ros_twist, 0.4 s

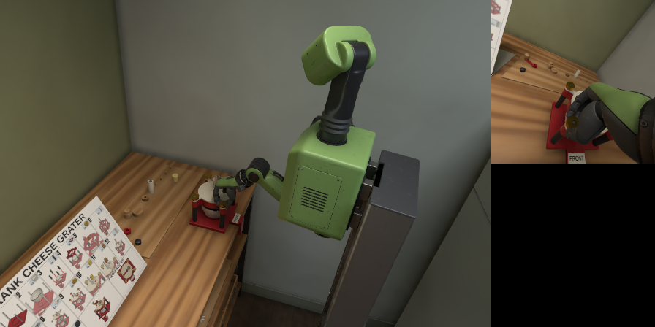R 391 -180 998, 6 7 -100, 98 -21 4, 19, tips 12 28 124, 24 60 125, 7 65 125, -10 41 58. Base. Camera -25 720 1849, 30 -78 -56, -91 -41 9

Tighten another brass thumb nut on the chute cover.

twist: {linear: {x: 0.001, y: -0.002, z: -0.001}, angular: {x: 0.37, y: -0.13, z: -0.47}}
gripper: {position: 0.004}
thumb: {thumb_x: 0.004, thumb_y: 0.000, thumb_z: 0.000}
index: {index_x: 0.000, index_y: 0.000, index_z: 0.000}
middle: {middle_x: 0.000, middle_y: 0.000, middle_z: 0.000}
ring: {ring_x: 0.000, ring_y: 0.002, ring_z: -0.002}
cmd_vel: {linear: {x: 0.000, y: 0.000}, angular: {z: 0.000}}
